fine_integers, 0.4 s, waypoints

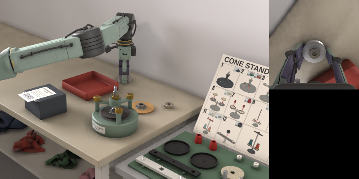R 838 -57 818, 0 0 -100, -70 -72 0, 56. Base. Camera -433 -1293 1571, 67 62 -42, 69 -73 2
83801,-5684,81828,29097,-11803,-15,5608,0,0,0

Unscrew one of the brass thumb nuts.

83793,-5711,81897,29176,-11652,-2,7371,-55,-6,-4
